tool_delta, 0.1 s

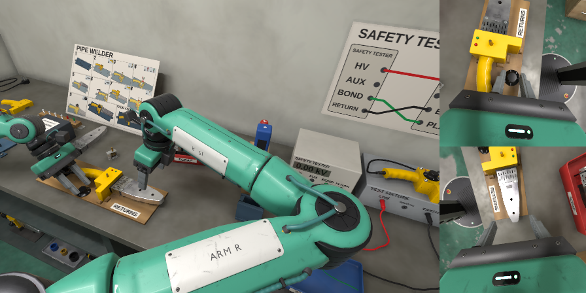R -155 473 472, -22 97 9, 37 0 93, 74. L -383 565 504, 55 81 -21, -37 0 -93, 30. Camera 599, 3 62 79, 100 -6 0

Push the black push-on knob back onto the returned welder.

R500500500 L500500500500500500471
